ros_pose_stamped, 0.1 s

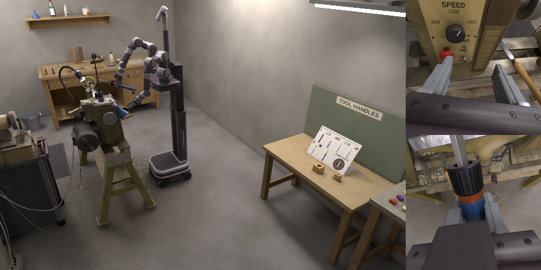R 451 -184 516, 41 0 -91, 1 -100 0, 35. L 450 239 439, 80 -22 -55, -26 -96 0, 66. Base. Camera 988 2731 1524, -41 -77 -49, -88 47 0
right_pose: {position: {x: 0.4511, y: -0.1838, z: 0.5155}, orientation: {x: -0.977, y: -0.006, z: -0.212, w: 0.001}}
right_gripper: {position: 0.0352}
left_pose: {position: {x: 0.4502, y: 0.2391, z: 0.4393}, orientation: {x: 0.873, y: -0.118, z: 0.469, w: 0.061}}
left_gripper: {position: 0.0655}
base: {forward: 0.0000, left: 0.0000, turn_left: 0.000}

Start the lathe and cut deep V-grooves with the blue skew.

right_pose: {position: {x: 0.4502, y: -0.1839, z: 0.5174}, orientation: {x: -0.977, y: -0.006, z: -0.214, w: 0.001}}
right_gripper: {position: 0.0001}
left_pose: {position: {x: 0.4493, y: 0.2391, z: 0.4398}, orientation: {x: 0.873, y: -0.118, z: 0.470, w: 0.061}}
base: {forward: 0.0001, left: -0.0001, turn_left: 0.000}
